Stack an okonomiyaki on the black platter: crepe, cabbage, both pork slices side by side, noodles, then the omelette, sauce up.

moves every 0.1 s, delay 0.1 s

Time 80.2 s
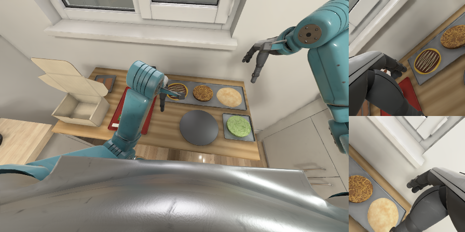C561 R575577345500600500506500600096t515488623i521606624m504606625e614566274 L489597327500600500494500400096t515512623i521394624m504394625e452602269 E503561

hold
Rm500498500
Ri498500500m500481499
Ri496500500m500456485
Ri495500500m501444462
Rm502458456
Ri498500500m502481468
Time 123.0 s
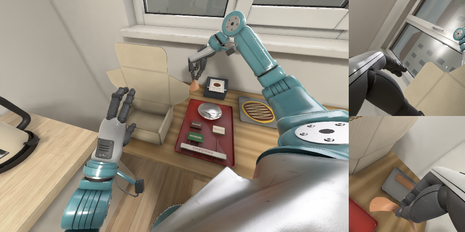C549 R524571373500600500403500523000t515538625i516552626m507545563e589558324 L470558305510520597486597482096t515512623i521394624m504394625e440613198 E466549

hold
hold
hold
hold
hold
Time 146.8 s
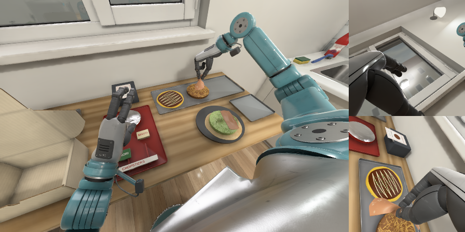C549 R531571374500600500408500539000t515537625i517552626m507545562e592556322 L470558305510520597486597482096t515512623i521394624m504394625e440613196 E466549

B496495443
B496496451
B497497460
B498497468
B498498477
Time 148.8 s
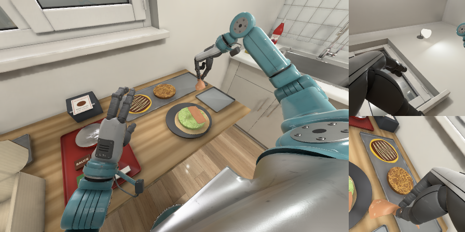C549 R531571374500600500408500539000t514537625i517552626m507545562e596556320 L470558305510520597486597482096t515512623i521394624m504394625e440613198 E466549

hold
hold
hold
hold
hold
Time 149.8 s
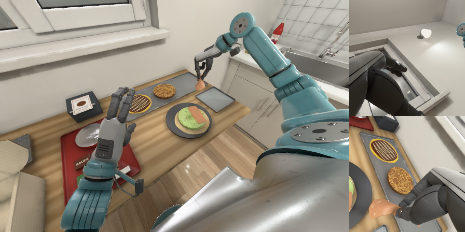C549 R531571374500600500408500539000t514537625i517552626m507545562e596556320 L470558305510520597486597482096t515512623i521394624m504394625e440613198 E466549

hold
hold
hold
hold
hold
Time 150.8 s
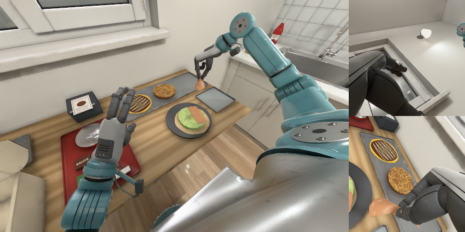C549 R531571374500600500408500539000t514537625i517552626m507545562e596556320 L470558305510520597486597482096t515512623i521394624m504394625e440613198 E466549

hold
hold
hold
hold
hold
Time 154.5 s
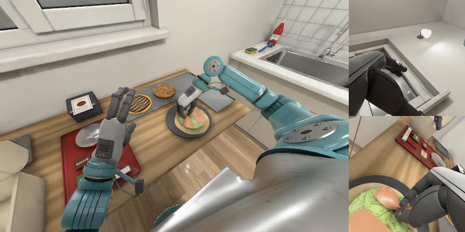C549 R513597337501600500409500458006t515531624i516561625m506544570e591571317 L470558305510520597486597482096t515512623i521394624m504394625e440613198 E466549

R500491500m500500502
R502483501m500500502
R507472503i499500500m500500501
R514463506
R518459508
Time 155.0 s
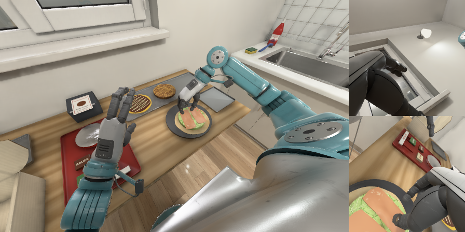C549 R515588338501600500409501458016t515525624i515569625m506544574e591568318 L470558305510520597486597482096t515512623i521394624m504394625e440613198 E466549

R518461509i500499500
R512475506
hold
hold
R500500500
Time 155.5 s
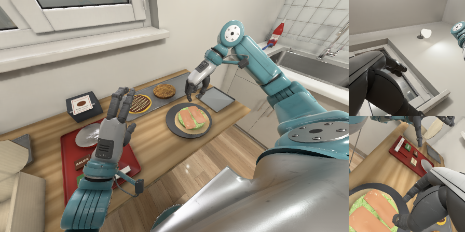C549 R521575340501600500409500458016t515525624i515568625m506544574e593561320 L470558305510520597486597482096t515512623i521394624m504394625e440613198 E466549

hold
R494502511500505500500t500496500i500504500
R484505530500515500500
R476507544500522500500
R474507548500524501500
R474507548500524501500
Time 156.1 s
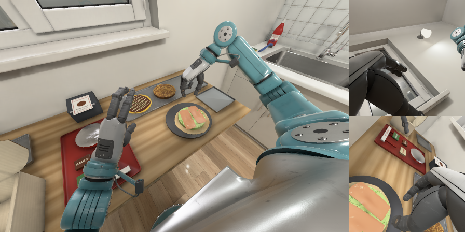C549 R516577351501600499403500474021t515521624i515572625m506544574e587563323 L470558305510520597486597482096t515512623i521394624m504394625e440613198 E466549

R474507549501525500500
R474507549501525500500
R474507549501525500500
R474507549501525500500
R474507549501525500500
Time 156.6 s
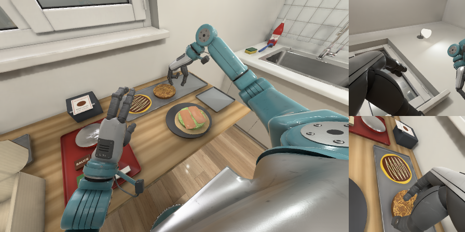C549 R503580376500600498402500518022t515521624i515572625m506544574e571563330 L470558305510520597486597482096t515512623i521394624m504394625e440613198 E466549

R479506539502520500500
R489503520502510500500
hold
hold
hold
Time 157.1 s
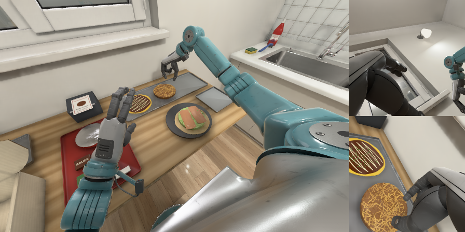C549 R494582391500600499410500543022t515521624i515572625m506544574e559561333 L470558305510520597486597482096t515512623i521394624m504394625e440613198 E466549

R494515503
R487529506
R483536508
R483534508
R487531506501501500500
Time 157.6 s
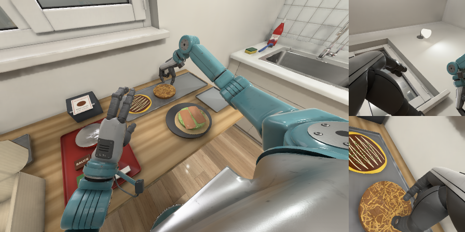C549 R490592393500600499410500543022t515521624i515572625m506544574e555564332 L470558305510520597486597482096t515512623i521394624m504394625e440613198 E466549

R491526504
R496519502
R499513501
hold
R500503500
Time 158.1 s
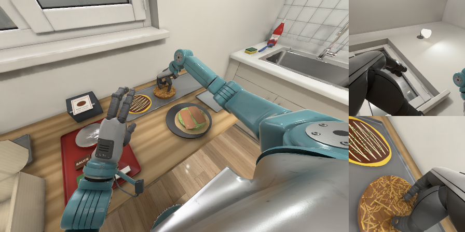C549 R486604395500600500410500544022t515521624i515572625m506544574e551568331 L470558305510520597486597482096t515512623i521394624m504394625e440613198 E466549

hold
Rt500500501
hold
Rt500505500i500495500
R500502500t500506500
Rt500506500i500495500
Rt500505500i500495500
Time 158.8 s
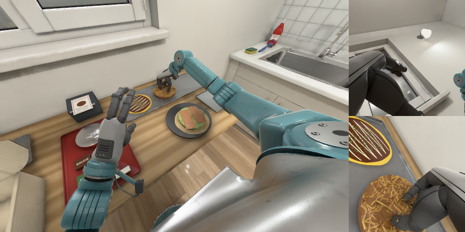C549 R486604396500600501410499544018t515523625i515569625m506544574e551568331 L470558305510520597486597482096t515512623i521394624m504394625e440613198 E466549

Rt500506500i500494500
Rt500506500i500494500
Rt500507500i500493500
R501502500t500507499i501492499
Rt500508499i501492499
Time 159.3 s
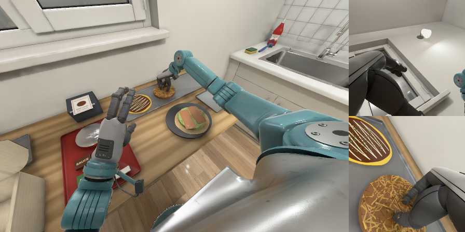C549 R486604396500600501410499544011t515528625i515565626m506544574e551568331 L470558305510520597486597482096t515512623i521394624m504394625e440613198 E466549

Rt500508499i501492499
Ri501493499
Ri501495499
Rt501509497i502491497m500500498
Rt501513496i502487496m500500497
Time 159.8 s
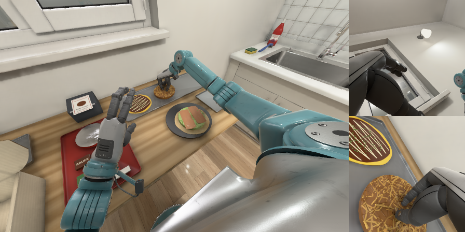C549 R486604396500600501410499544003t515533625i516559626m506544574e551568331 L470558305510520597486597482096t515512623i521394624m504394625e440613198 E466549

Rt501513496i502487496m500500497
Rm500500497
R500500499m500500497
R500497500m500500497
R500491500m500500497
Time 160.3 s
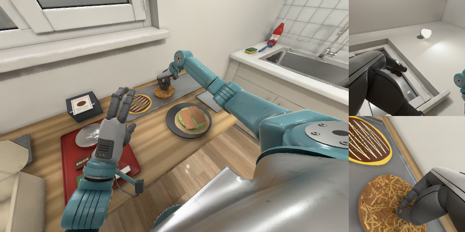C549 R486604395500600501410499544000t515538624i516554625m506544570e551568331 L470558305510520597486597482096t515512623i521394624m504394625e440613198 E466549

R500483500t501510497m500500497
R500471500m500500497
R500461500m500500497
R499454500499500500500i501491497m500500497
R499452500m500501498
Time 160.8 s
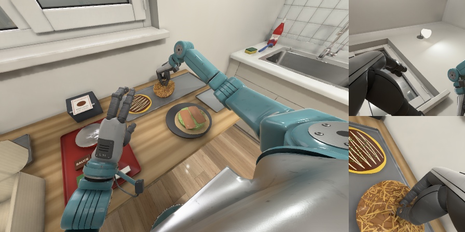C549 R486593395500600500410500544000t515538624i517554625m506544565e551563333 L470558305510520597486597482096t515512623i521394624m504394625e440613198 E466549

R500462500m500501498
R500481500t501510497
Ri502490497
R500500500500499500500
R500500500i502490496
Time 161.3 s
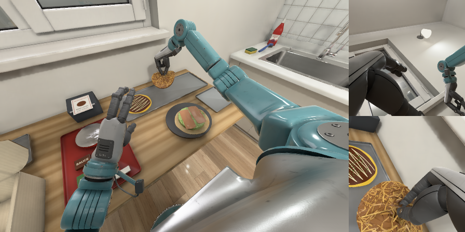C549 R486578395500600499410500544000t515538624i516554625m506545563e549556335 L470558305510520597486597482096t515512623i521394624m504394625e440613198 E466549

Rt501511497i501490496
Ri501490496
hold
hold
R502500497500499500500
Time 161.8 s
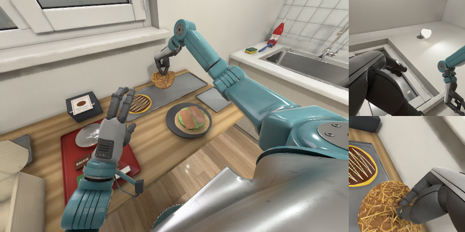C549 R486578395500600500410500543000t515538625i516554625m506545563e549556335 L470558305510520597486597482096t515512623i521394624m504394625e440613198 E466549

R512500481500491500500
R523500465500483500500e535514495
R529500456500478500500i502489496e542514493
R529499454499477500500
R529500453499477500500
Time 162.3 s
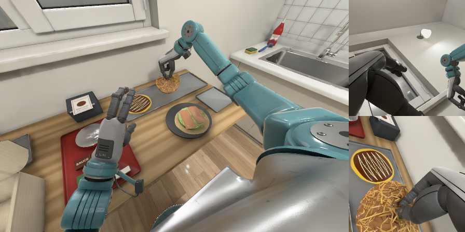C549 R493578383500600500403500524000t515538625i516554625m507545563e560561333 L470558305510520597486597482096t515512623i521394624m504394625e440613198 E466549

R530500454499477500500
R530500454499477500500
R529500454499477500500
R528500456499480500500
R526500458499483500500
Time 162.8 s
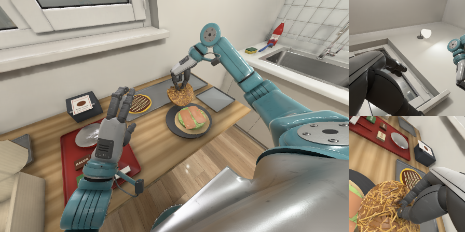C549 R508578359500600501401500484000t515538625i517554626m506545563e579565327 L470558305511520597486597482096t515512623i521394624m504394625e440613198 E466549

R524501462499486500500
R522504466499488499500
R516513476499492499500
R509523486499495500500
R503527494499497500500
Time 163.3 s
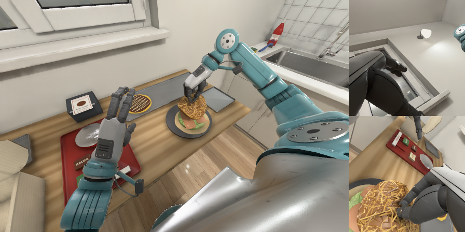C549 R520581341500600500408500461000t515538625i517554626m506545563e593564319 L470558305510520597486597482096t515512623i521394624m504394625e440613199 E466549

R501526499
R500523500
R500519500
R500511500
R500504500
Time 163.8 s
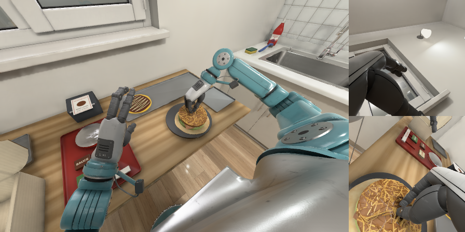C549 R521593340500600500409500459000t515538625i517554626m506545563e596567315 L470558305510520597486597482096t515512623i521394624m504394625e440613198 E466549

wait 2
Rt501509497i501491497m500500501
R500499500t501500499i500501499m500500502
Rt500491500i499511500m500499506
Rt500487500i499514500m500499510
R500499500i499513500
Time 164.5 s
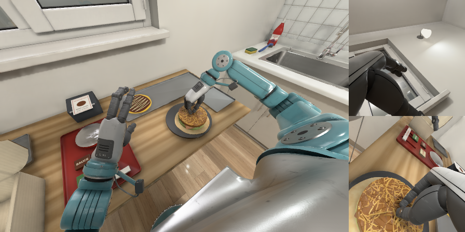C549 R521594340500600500409500459000t515537624i516555625m507545565e596568315 L470558305510520597486597482096t515512623i521394624m504394625e440613198 E466549

R500497500i499507500
R500491500m500500502
R501483500
R507472503
R514463506
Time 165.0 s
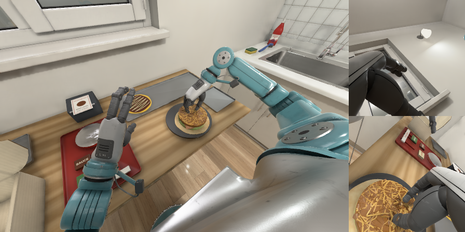C549 R521590340500600500409500459016t515525624i515568625m507544574e596566316 L470558305510520597486597482096t515512623i521394624m504394625e440613198 E466549

R518459509
R518461509
R512475505
R505490502
hold
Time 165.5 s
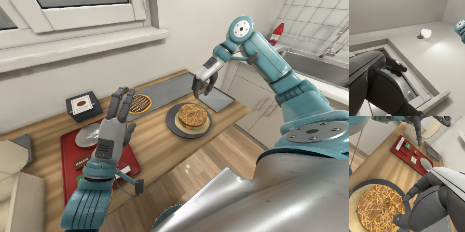C549 R529572343500600500409500459016t515525624i515568625m507544574e597558318 L470558305510520597486597482096t515512623i521394624m504394625e440613198 E466549

hold
hold
hold
R479505509500506500500
R457510518500512500500
R445511523500514500500
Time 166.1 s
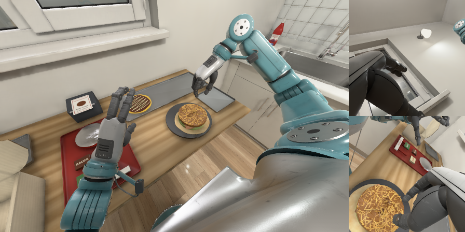C549 R526573345500600500408500462016t515525624i515568625m507544574e594559320 L470558305510520597486597482096t515512623i521394624m504394625e440613199 E466549

R446511523500514500500
R447511522501515500500
R447511522501515501500
R446511523501515501500
R446511523501515500500
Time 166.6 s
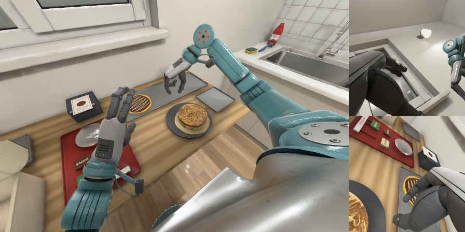C549 R498579356501600499401500486016t515525624i515568625m507544574e572565329 L470558305510520597486597482096t515512623i521394624m504394625e440613198 E466549

R446512523501515500500
R450511521501514501500
R468507513501509501500
R488503505
hold
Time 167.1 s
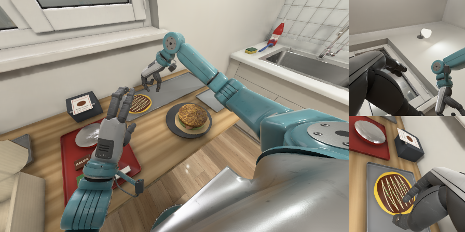C549 R474584366500600499400501509016t515525624i515568625m507544574e551565332 L471558305510520597486597482096t515512623i521394624m504394625e441613198 E466549

hold
hold
R493514502
R486528504
R482536504
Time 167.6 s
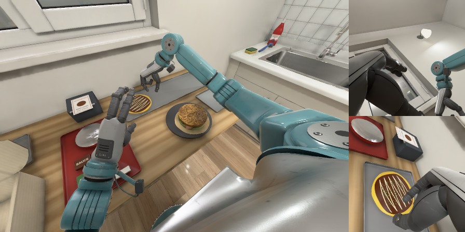C549 R472586367500600500401500510016t515525624i515568625m507544574e550566332 L470558305510520597486597482096t515512623i521394624m504394625e440613199 E466549

R482535503
R486531502
R490526502
R495519501
R498513500
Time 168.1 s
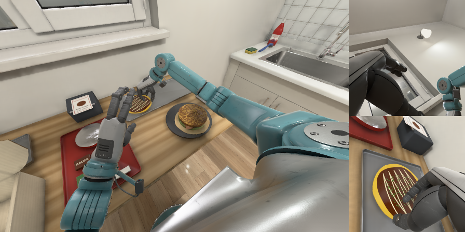C549 R464603369500600499400500510016t515525624i515568625m507544574e544572329 L470558305510520597486597482096t515512623i521394624m504394625e440613198 E466549

R500506500
hold
Rt500501500
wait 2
R501503500t500506500i500496500
R500504500
R500503501500500500500i500495500
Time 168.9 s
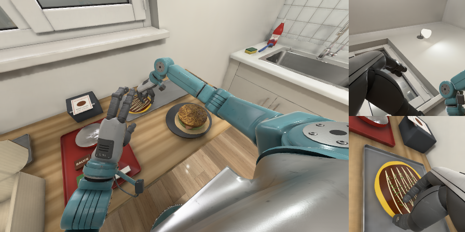C549 R464605369500600500400500510016t515525625i515568625m507544574e544573328 L470558305510520597486597482096t515512623i521394624m504394625e440613199 E466549

Rt500507499i500495500
R500502500i500495500
Rt500506500i501495500
Rt500504500i501494500
Rt500504500i501494500
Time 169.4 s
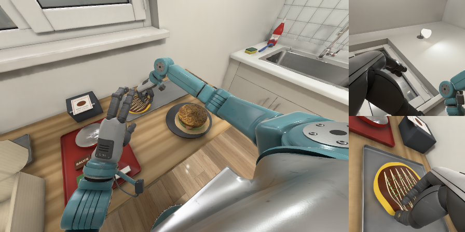C549 R464605369500600500400500510005t515532624i515562626m507544574e544573328 L470558305510520597486597482096t515512623i521394624m504394625e440613198 E466549

Rt500505500i501493500
Rt500505500i501493500
R502502500t500505500i501492499
Rt500506500i501491498
Rt500506500i501492498
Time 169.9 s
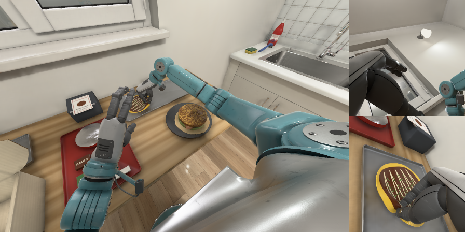C549 R464605369499600500400499510000t515538625i516555627m507544574e544573328 L470558305510520597486597482096t515512623i521394624m504394625e440613199 E466549

Ri500496499
R501500501t501507497i502492497
R501498501t501511496i502487496m500500497
R500492500t502514495i503484495
R500484500t501514495m500500497
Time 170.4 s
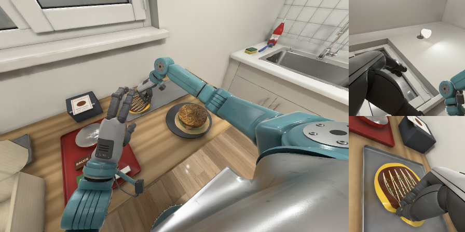C549 R464605369500600500400500510000t515539625i517554626m507544573e544573328 L470558305510520597486597482096t515512623i521394624m504394625e440613198 E466549

R498474500m500500497
R496467501m500500497
R494462500m500500497
R494460500t501516495i501486495m500500497
R494460500m500500497
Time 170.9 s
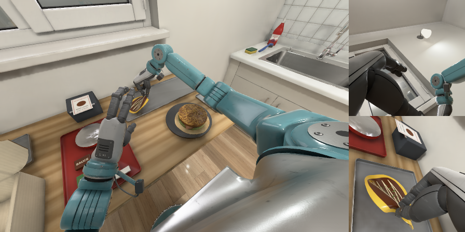C549 R462591369500600500400500510000t516538626i518552626m507544568e541567331 L470558305510520597486597482096t515512623i521394624m504394625e440613198 E466549

R493460501m500500497
R493460501m500500497
R493459500t501516495m500501498
R494460500m500501498
R495462501
